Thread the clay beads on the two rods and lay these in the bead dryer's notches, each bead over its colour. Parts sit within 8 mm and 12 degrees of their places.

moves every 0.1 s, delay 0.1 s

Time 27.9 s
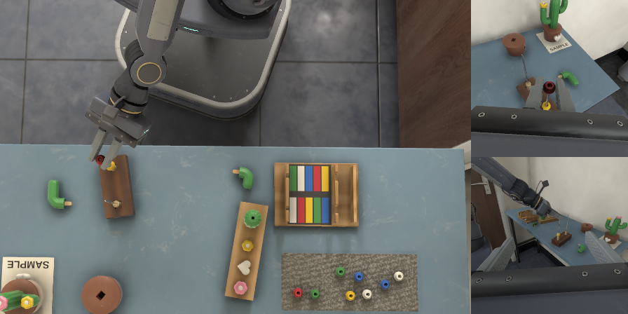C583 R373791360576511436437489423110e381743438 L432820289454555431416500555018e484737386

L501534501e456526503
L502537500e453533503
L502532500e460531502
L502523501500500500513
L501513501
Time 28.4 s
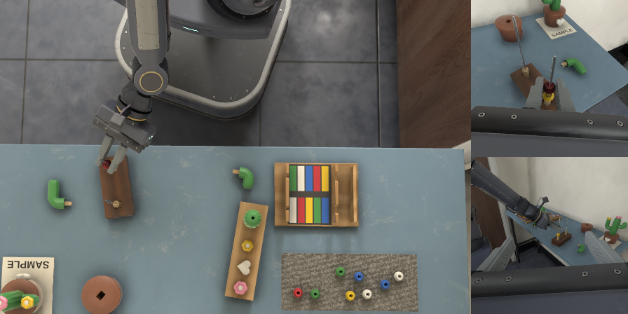C583 R372791360576511436437489423110e381743438 L432837289454555430416500555018e462751388

hold
hold
hold
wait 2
L507487505
L514474509500499500500
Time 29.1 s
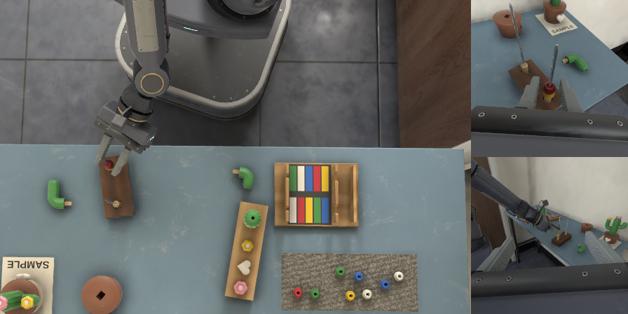C583 R372791360576511436437489423110e381743438 L432839289454555431416500555031e458754387

L524465506
L533463500501499499500
L541467491
L543473485
L547479480501499500500
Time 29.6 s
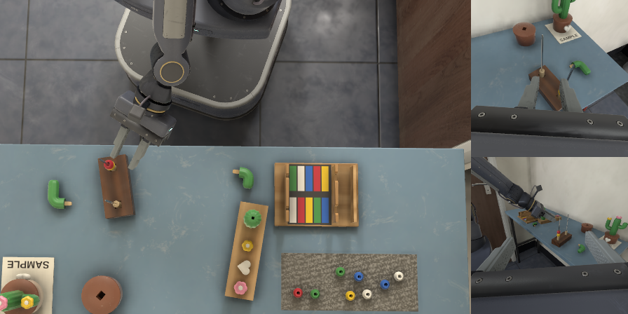C583 R373791360576511436437489423110e381743438 L446823290455556431416500554031e482738387

L548485477
L549490475501499500500
L548493475
L549495475501499499500
L550497474
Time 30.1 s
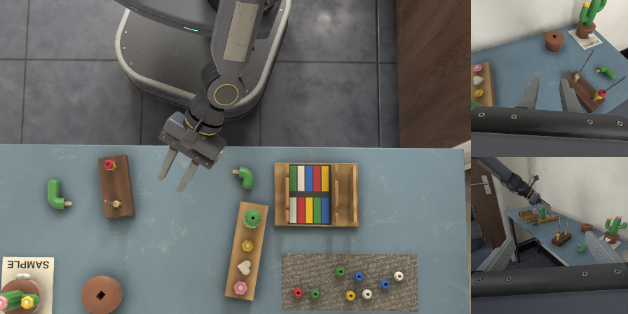C583 R372791360576511436437489423110e381743438 L470816277456558431415499553031e514731374

L548501476e506503486
L548504476e492503484
L547505477501499499500
L549506477
L549507477
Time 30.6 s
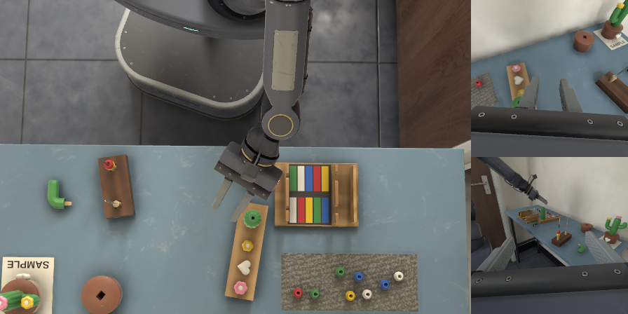C583 R373791360576511436437489423110e381743438 L496817263458559431415500552031e520733364

L549509477500499500500
L549511478501499499500e495515465
L549512480e498518463
L549512481e503520464
L549514481500499500500
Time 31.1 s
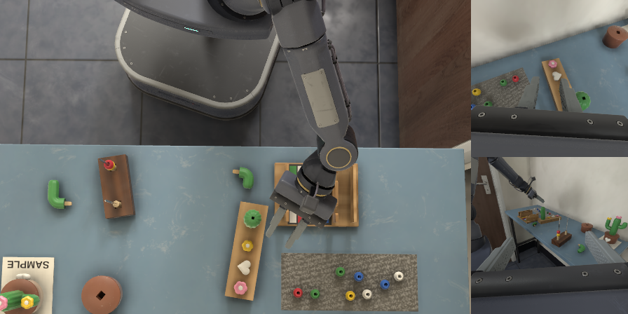C583 R373791360576511436437489423110e381743438 L522822251459561432414500551031e518740347

L549515481
L548516482501499500500
L549517483501499499500
L548519484500499499500e519532471
L549520485e522535472
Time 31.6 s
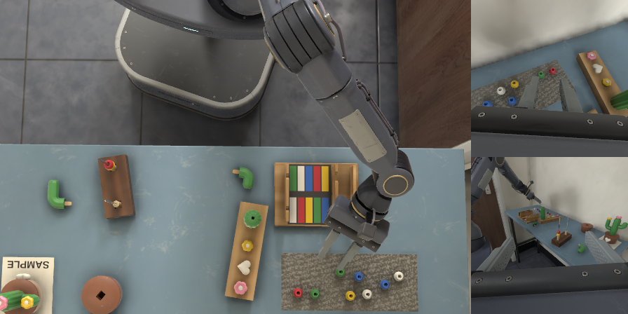C583 R373791360576511436437489423110e381743438 L547831240460562433414499550031e525754329

L547521487500499500500
L548524487501498500500
L544525488
L534523491500499499500
L522519494
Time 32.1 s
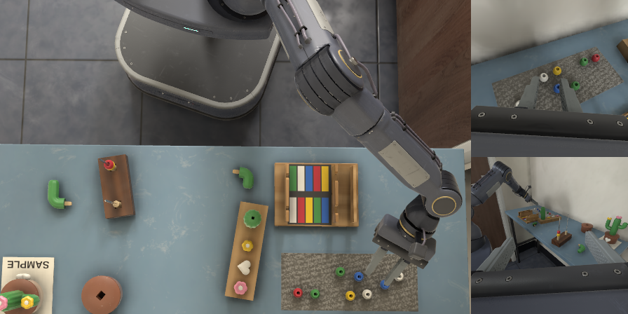C583 R373791360576511436437489423110e381743438 L572843232462563433413499549031e540774317

L510510497
L504504499
hold
hold
hold
hold
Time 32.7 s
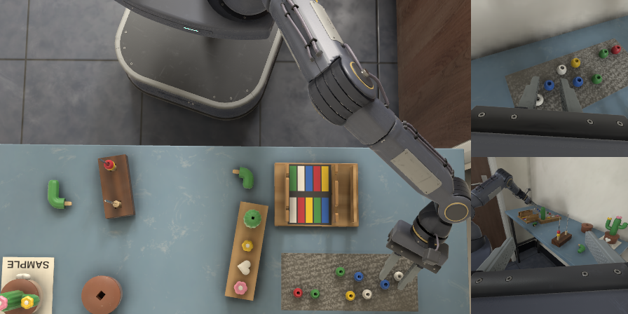C583 R373791360576511436437489423110e381743438 L578849230462563432413500548031e545781315

L499498501
L498498501
hold
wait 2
L498507497
L497515493501500500500
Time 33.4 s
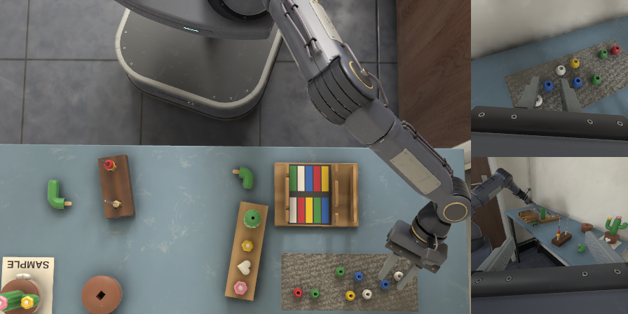C583 R373791360576511436437489423110e381743438 L578849230463563432413500548031e544780315

L497517493e499517492
L498514495500500500500
L498510497
L499505498
L499502500
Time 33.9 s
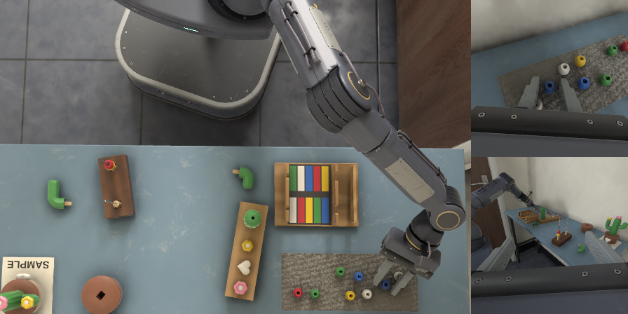C583 R373791360576511436437489423110e381743438 L576856227462564433413500549031e544786312

hold
hold
L500499501500500500484
hold
hold
hold
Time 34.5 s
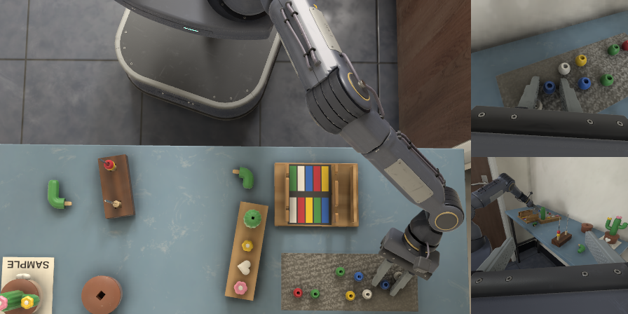C583 R373791360576511436437489423110e381743438 L576857226462564433413500549026e544787312

L499497501
L496488502
L490477504500501500496
L479468509500502500500
L469465514500502500500
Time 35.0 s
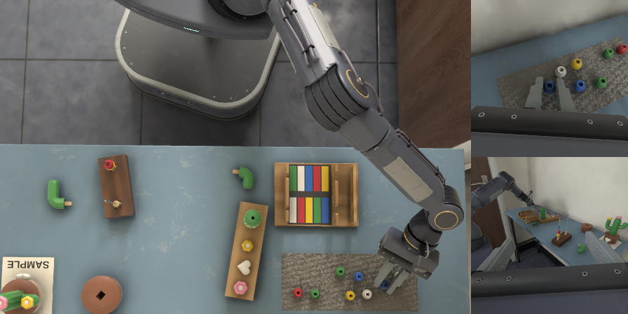C583 R373791360576511436437489423110e381743438 L574853227462564433413500549018e542783313

L462465516500502500500e471459515
L461470517500502500500e471463517
L458472518500502500500e473463520
L457474519500502500500e475465524
L455476519500502500500
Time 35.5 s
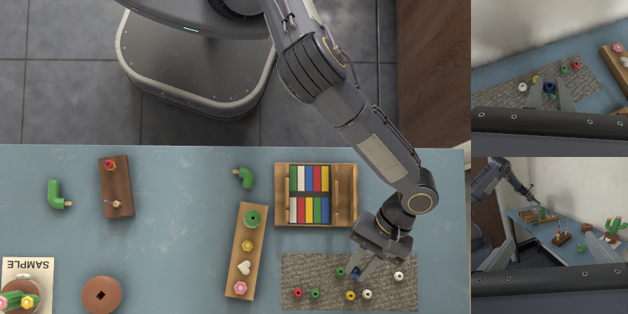C583 R373791360576511436437489423110e381743438 L555836235460564434414500552018e529762322

L455479519501502500500
L455479519501503500500
L455480519e483475530
L454482519500502500500e485477531
L453483520500502500500e488479533
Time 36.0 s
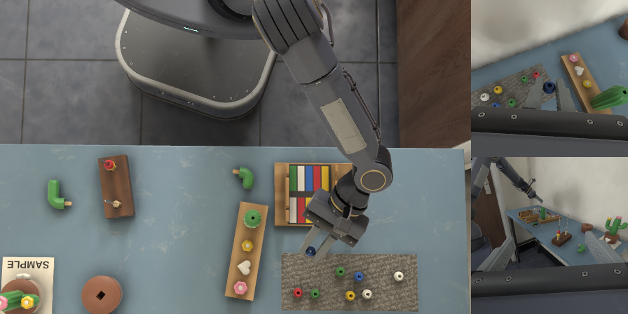C583 R373791360576511436437489423110e381743438 L531825245458564436416500555018e519746338

L454484520500502500500e491482533
L454485520500502501500e493485532
L453486520500502501500e494487531
L452487520500502500500e495488529
L451488520500502500500e495490527
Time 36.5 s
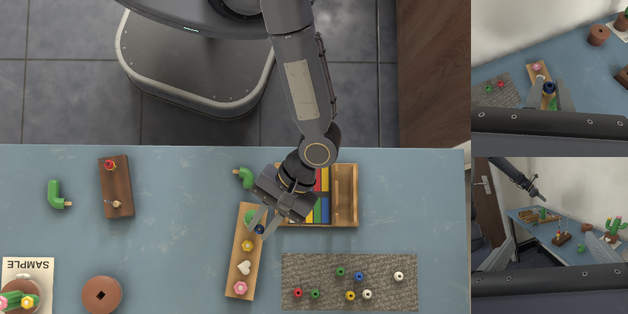C583 R373791360576511436437489423110e381743438 L506817256455564437418499557018e514736356

L453489520500502500500e493492525
L453490520500502500500e491495523
L453491520500502500500e489496521
L451492521500502500500e486497520
L452493521500502500500e482498519
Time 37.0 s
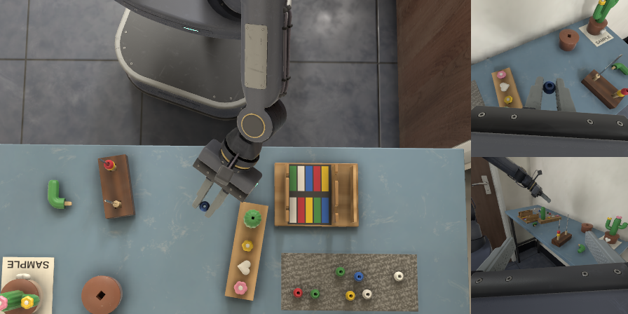C583 R373791360576511436437489423110e381743438 L480812267454564439420500560018e510732369

L452495521500502501500e479500518
L452495521500502501500
L452496521500502500500
L453497520500502500500
L452499520500503500500
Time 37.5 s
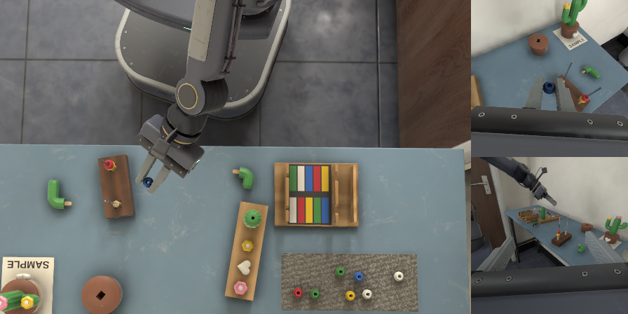C583 R373791360576511436437489423110e381743438 L454809278452564440422499563018e499733379

L453501520
L463502517499501501500
L473502513499501501500
L486501507
hold
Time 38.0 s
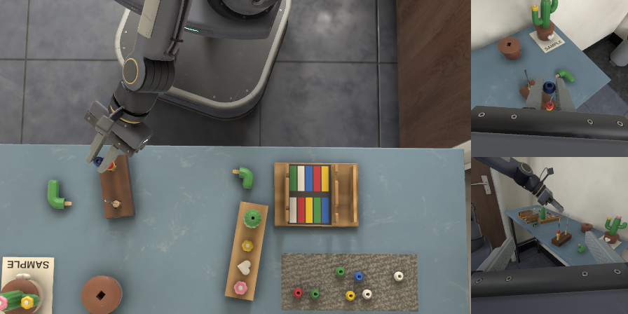C583 R372791360576511436437489423110e381743438 L432810287450563441424500565018e486736387

hold
hold
hold
hold
L503500500
hold
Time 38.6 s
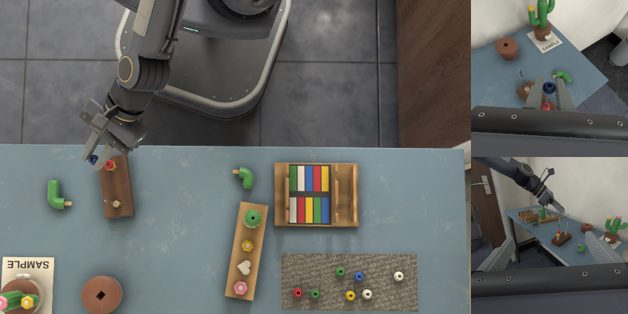C583 R372791360576511436437489423110e381743438 L431810288449563442424500565018e486736387

hold
hold
L503506504
L504512507
L504512505e504498494
